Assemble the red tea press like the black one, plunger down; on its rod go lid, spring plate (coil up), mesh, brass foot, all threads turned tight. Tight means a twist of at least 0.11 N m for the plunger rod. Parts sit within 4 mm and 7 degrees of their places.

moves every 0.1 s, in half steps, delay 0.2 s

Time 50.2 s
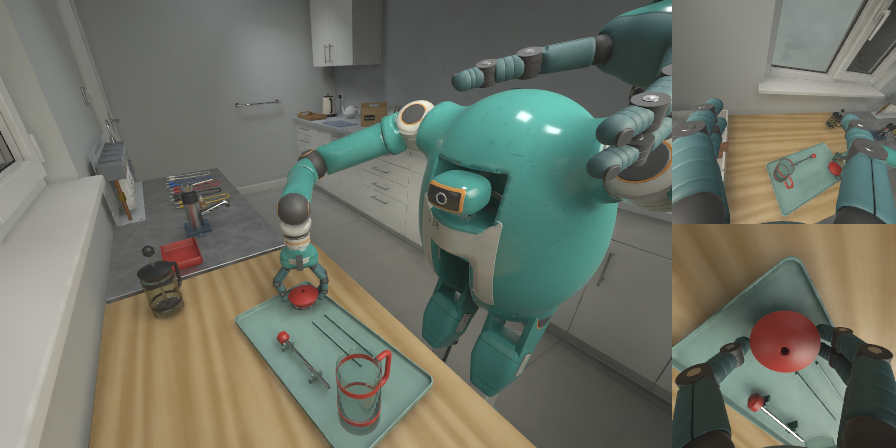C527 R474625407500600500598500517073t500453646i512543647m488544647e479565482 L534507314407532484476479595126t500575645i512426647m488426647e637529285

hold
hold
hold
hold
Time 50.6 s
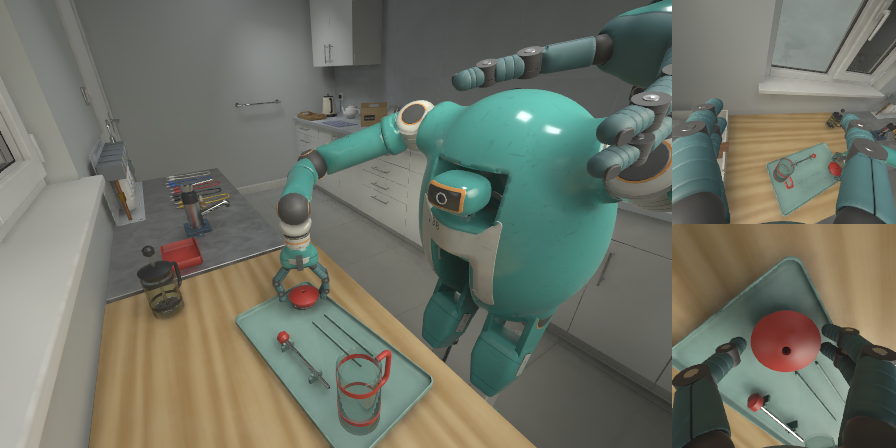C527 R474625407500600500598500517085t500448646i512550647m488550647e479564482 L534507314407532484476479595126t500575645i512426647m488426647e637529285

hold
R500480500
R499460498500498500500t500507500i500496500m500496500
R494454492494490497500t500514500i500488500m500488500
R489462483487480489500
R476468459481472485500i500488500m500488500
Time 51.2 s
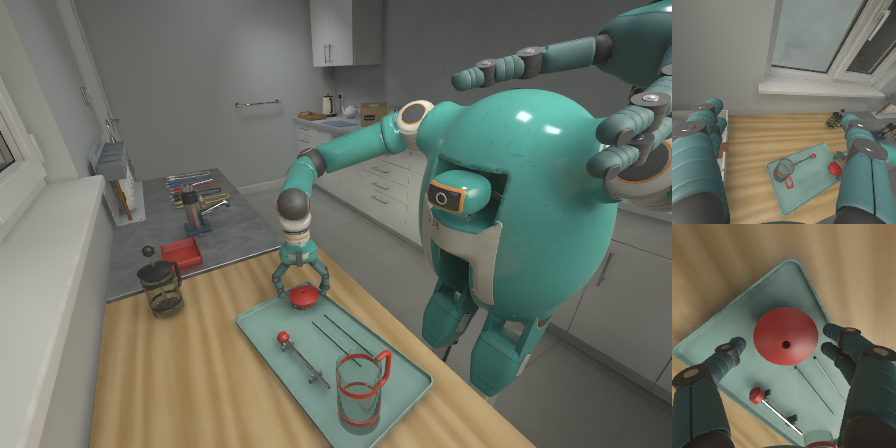C527 R473620406500600499598500519080t500451646i512549647m488548647e478562482 L534507314407532484476479595126t500575645i512426647m488426647e637529285

R463472434474464484500i500488500m500488500
R455480415471462484500t500508500i500488500m500488500
R453488412470462486500t500511500i500495500m500495500
R462498428469466489500t500507500i500495500m500495500
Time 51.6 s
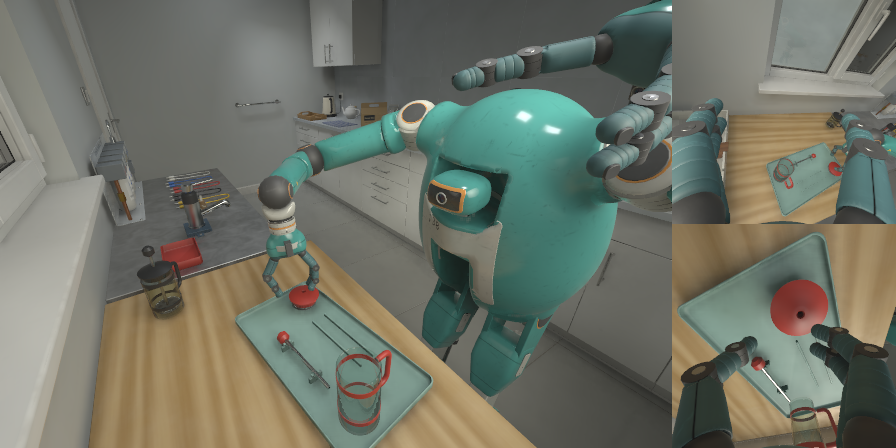C527 R468613396513598485591495541055t500462646i512534647m488533647e476561476 L534507314407532484476479595126t500575645i512426647m488426647e637529285

R472506451471470493500t500506500i500496500
R487516471479480495500t500503499i500496499m500496499
R499520485488488499500t500501500i500499500m500499500
R502514495t500501500i500499500m500499500
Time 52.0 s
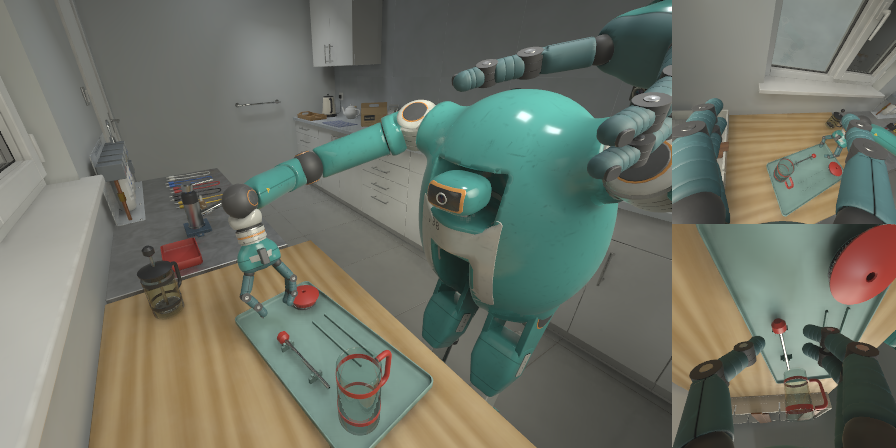C527 R461613381526592470578498562039t500471646i512527647m488527647e476564467 L534507314407532484476479595126t500575645i512426647m488426647e637529285

hold
hold
hold
hold
hold
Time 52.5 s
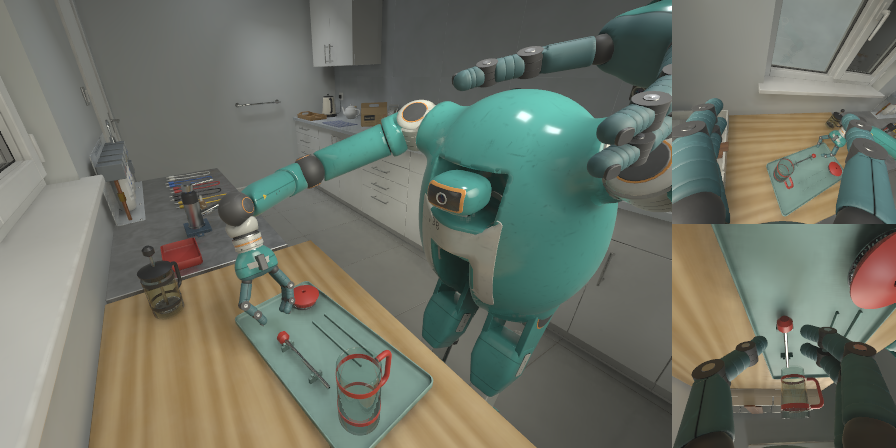C527 R461615380527591468576500565036t500473646i512526647m488526647e477565467 L534507314407532484476479595126t500575645i512426647m488426647e637529285

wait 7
R506518494
R511536490
R515548485
R512546485
R512540485
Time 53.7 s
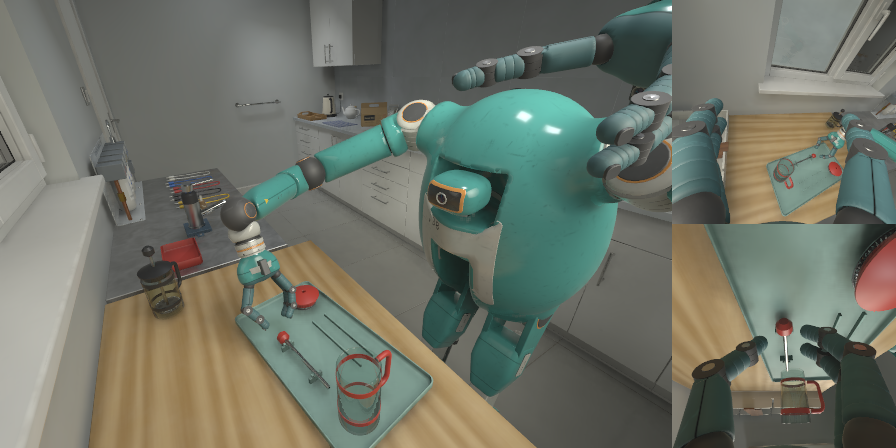C527 R462620379527591468576500565036t500473646i512526647m488526647e478568465 L534507314407532484476479595126t500575645i512426647m488426647e637529285

R509530491
R504516495
R502506499
hold
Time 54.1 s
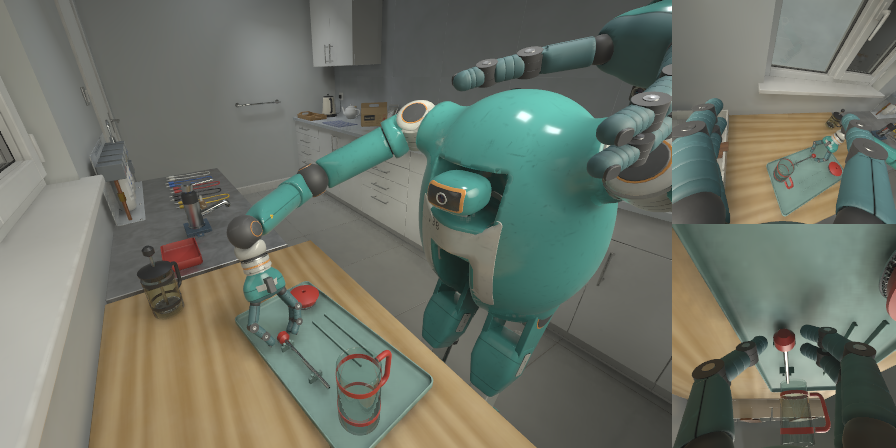C527 R465628376527591468576500565036t500473646i512526647m488526647e480571463 L534507314407532484476479595126t500575645i512426647m488426647e637529285

Rt500505500i500495500m500495500
hold
Rt500505500i500495500m500495500
Rt500505500i500495500m500495500
Rt500505500i500495500m500495500
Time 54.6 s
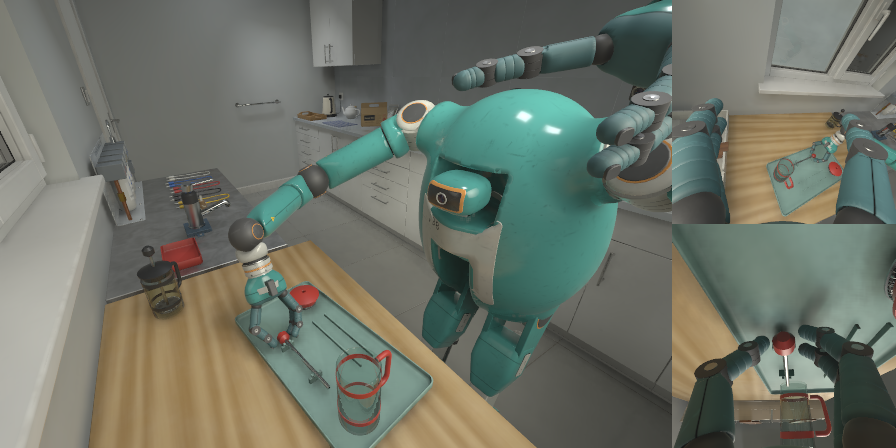C527 R465628376527591468576500565028t500477646i512522647m488522647e480571463 L534507314407532484476479595126t500575645i512426647m488426647e637529285

Rt500503499i500498499m500498499
Rt500508497i500494498m500494498
Rt500514494i500491496m500490496
Rt500515494i500490496m500489496
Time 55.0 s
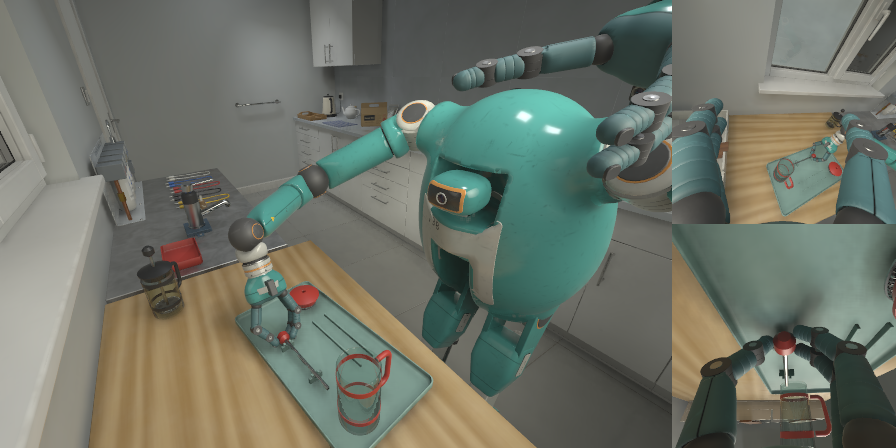C527 R465628376527591468576500565019t500482645i512517646m488518646e480571463 L534507314407532484476479595126t500575645i512426647m488426647e637529285

Rt500515494i500490497m500489496
Rm500488496
Rt500509497i500494499m500492498
hold
R500490500m500493498 L492504502499502498500t500492500i500509500m500509500
R500474500t500508497i500494498 L478510505497506499500t500488500i500512500m500512500
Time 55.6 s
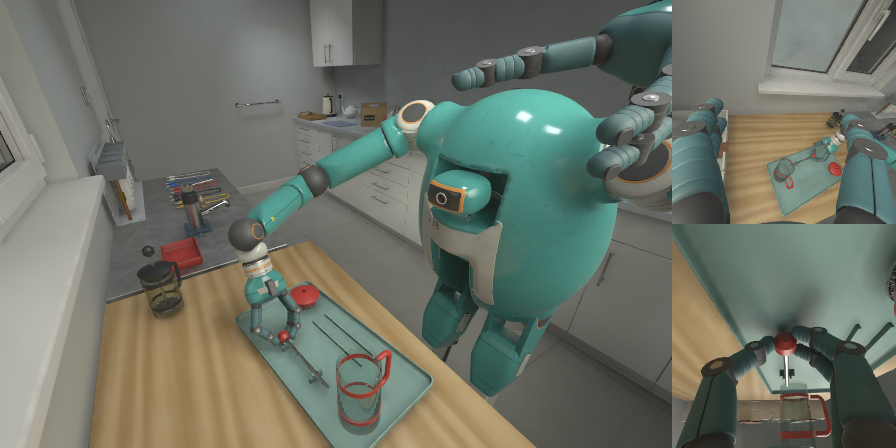C527 R465628376527591468576500565017t500483645i512516646m488518646e480571463 L534507314407532484476479595126t500575645i512426647m488426647e637529285

R498466501498498501500i500495498 L455520510495512498500t500489500i500511500m500511500
R499472503493492504500 L433532515493518495500t500491500i500511500m500511500e479476495
R501476502489484508500t500507497m500494498 L417544519491524496500t500493500i500511500m500511500e440506484
R500474504482476514500 L404558528489528497500t500494500i500511500m500511500e405542475
